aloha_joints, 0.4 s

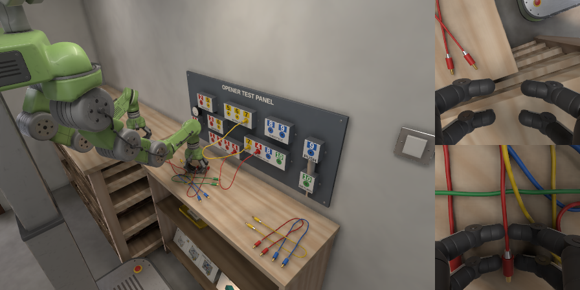R joints -25 27 9 51 146 107 42, 542 21 -2, 0 -1 -100, -64 77 0, 1, tips 19 -9 132, 18 8 132, -18 14 131, -18 -14 131. L joints 17 -34 67 80 121 147 83, 391 292 130, 0 0 -100, -93 36 0, 25, tips 18 20 131, 18 -20 131, -18 -20 131, -18 20 131. Torso joints 755. Base. Camera -58 -906 805, 54 67 -51, 75 -65 -6
[0.293, -0.595, 1.162, 1.395, 2.104, 2.565, 1.444, 0.20, 0.018, 0.020, 0.131, 0.018, -0.020, 0.131, -0.018, -0.020, 0.131, -0.018, 0.020, 0.131, -0.444, 0.479, 0.163, 0.890, 2.544, 1.863, 0.734, 0.01, 0.019, -0.009, 0.132, 0.018, 0.008, 0.132, -0.018, 0.014, 0.131, -0.018, -0.014, 0.131, 0.755, 0.000, 0.000, 0.000]

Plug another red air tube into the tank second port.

[0.292, -0.596, 1.163, 1.395, 2.103, 2.566, 1.444, 0.19, 0.018, 0.020, 0.131, 0.018, -0.020, 0.131, -0.018, -0.020, 0.131, -0.018, 0.020, 0.131, -0.444, 0.479, 0.161, 0.889, 2.547, 1.858, 0.736, 0.00, 0.019, 0.002, 0.124, 0.018, -0.009, 0.120, -0.018, -0.003, 0.122, -0.018, 0.003, 0.122, 0.754, 0.000, 0.000, 0.000]
